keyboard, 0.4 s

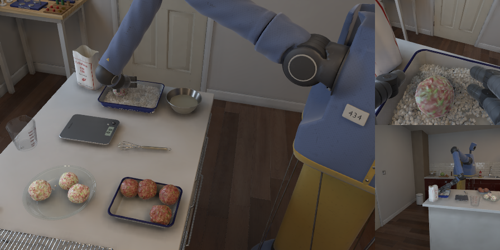R -276 912 1445, -10 56 82, 99 0 12, 98, tips 0 -61 176, 15 60 178, -15 60 178. Base. Camera 1890, 4 62 78, 100 -6 0

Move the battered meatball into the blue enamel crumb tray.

> f1 w2
